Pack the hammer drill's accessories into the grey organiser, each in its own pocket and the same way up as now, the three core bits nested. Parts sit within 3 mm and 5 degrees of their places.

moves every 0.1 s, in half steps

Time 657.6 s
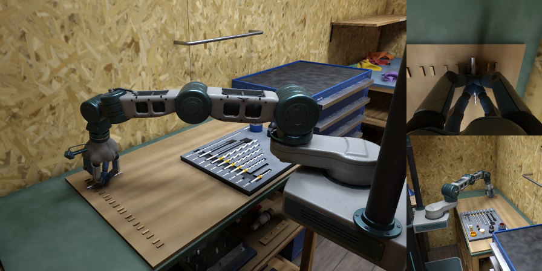C526 R413641463485598514503487599004t500487657i511500657m500510658r491500657e493571443

R509502508t500505497i490500495m500489494r507500496
R515500515t500506497i489500495m500488494r509500495
R518500520t500507497i488500494m500487493r510500495
R520502519t500508496i486500493m500486492r511500494e520492528
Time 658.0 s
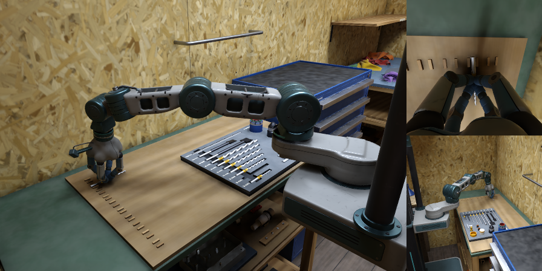C526 R416641465485598514503486599004t500487657i511500657m500510658r491500657e496569447

R517502516i485500492m500485491r512500493e517494522
R514502513t500509495i484500491m500483490r514500492e515498517
Rt500510495i483500491m500482490
Ri482500490m500481489r516500491
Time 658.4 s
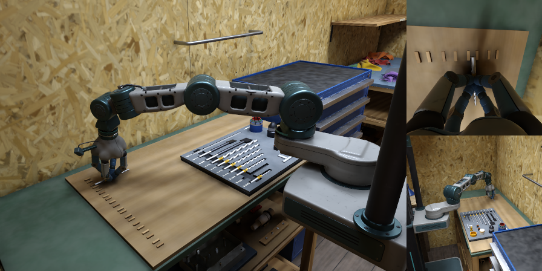C526 R418641467484598514504487599003t500487657i511500657m500509658r491500657e499568450

Rt500511494i481500489m500480488r517500490
Rt500512493i480500488m500479487r518500489
Rr518500488
Rt500508495i486500491m500486491r511500492
Rt500499499i499500497m500500497r498500498
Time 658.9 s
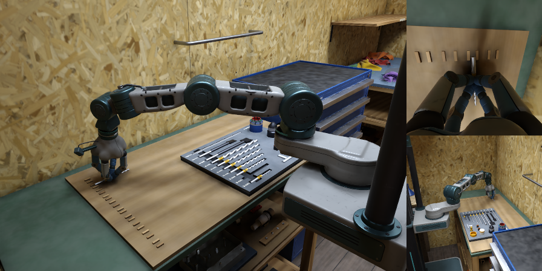C526 R418641467485598514504487599003t500487657i511500657m500509658r491500657e498568450

Rt500493501i508500500m500510500r489500501
Rt500492501i509500500m500511500r488500501
Ri508500501r490500502
hold
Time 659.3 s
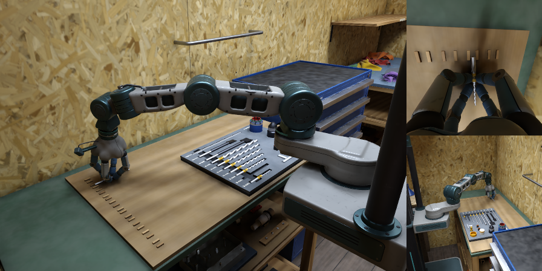C526 R418641468485598514504487599017t500482657i518500657m500517657r483500656e498568450

Rt500497501r496500501
R500498500r496500501
R500484500
R498470499t500498501r497500501
